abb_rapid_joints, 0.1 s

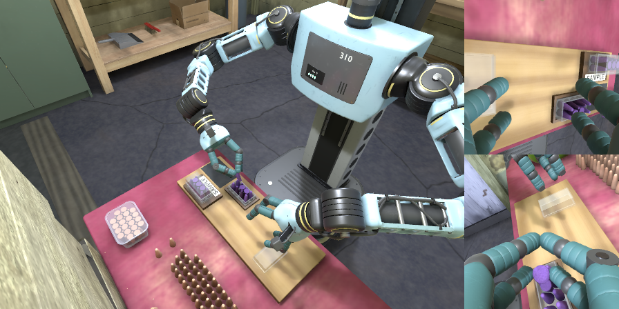R joints 53 44 -62 102 107 -52 62, 467 1 152, 1 85 -52, 92 -21 -34, 0, tips 19 -8 130, 19 6 130, -19 14 131, -19 -15 131. L joints 54 60 -57 106 92 -64 133, 506 164 128, 21 -55 -81, 4 -82 57, 60, tips 19 38 131, 19 -38 131, -19 -38 131, -19 38 131. Torso joints 437. Base. Camera 760 349 710, -43 -52 -73, -78 63 0
T_ROB_R: MoveAbsJ [53.4,43.7,-62.0,102.3,107.3,-52.3,61.6], vmax, fine, tool0;
T_ROB_R: g_MoveTo 0.0;
T_ROB_R: Set_thumb [18.6,-7.6,130.4];
T_ROB_R: Set_index [18.6,5.6,130.4];
T_ROB_R: Set_middle [-18.6,14.5,131.0];
T_ROB_R: Set_ring [-18.6,-15.3,131.0];
T_ROB_L: MoveAbsJ [54.1,59.6,-56.8,105.8,92.0,-64.2,133.0], vmax, fine, tool0;
T_ROB_L: g_MoveTo 59.7;
T_ROB_L: Set_thumb [18.6,38.3,131.2];
T_ROB_L: Set_index [18.6,-37.6,131.3];
T_ROB_L: Set_middle [-18.6,-38.0,131.1];
T_ROB_L: Set_ring [-18.6,37.8,131.1];
Set_torso [436.9];
Set_base [0.0,0.0,0.0];

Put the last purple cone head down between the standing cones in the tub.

T_ROB_R: MoveAbsJ [58.3,42.4,-65.7,103.7,100.3,-57.0,63.1], vmax, fine, tool0;
T_ROB_R: Set_thumb [18.6,-6.5,129.4];
T_ROB_R: Set_index [18.6,2.5,128.5];
T_ROB_R: Set_middle [-18.6,9.9,129.4];
T_ROB_R: Set_ring [-18.6,-10.9,129.8];
T_ROB_L: MoveAbsJ [59.4,55.1,-60.4,102.7,86.2,-74.6,135.2], vmax, fine, tool0;
T_ROB_L: Set_thumb [18.6,37.8,131.6];
T_ROB_L: Set_index [18.6,-37.6,130.6];
T_ROB_L: Set_middle [-18.6,-37.7,131.0];
T_ROB_L: Set_ring [-18.6,37.8,131.0];
Set_base [0.0,-0.1,0.0];
